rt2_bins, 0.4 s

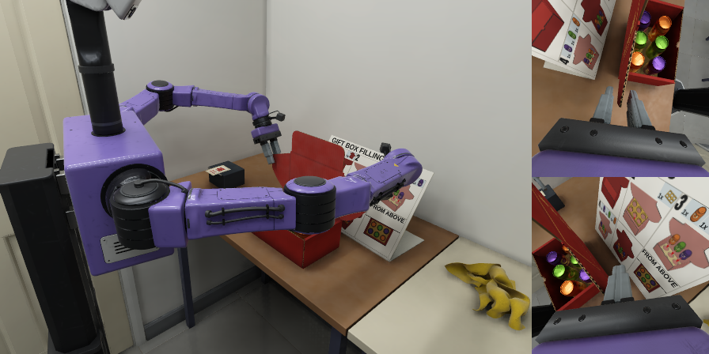R 710 -120 1064, 21 68 -70, 96 -29 1, 0. L 592 236 1059, 11 -49 -87, -97 -23 0, 27. Base. Camera 10 -817 1565, 42 80 -43, 89 -46 1

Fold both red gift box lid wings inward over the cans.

0 127 128 127 128 128 128 255 129 127 127 128 128 128 255 128 128 128
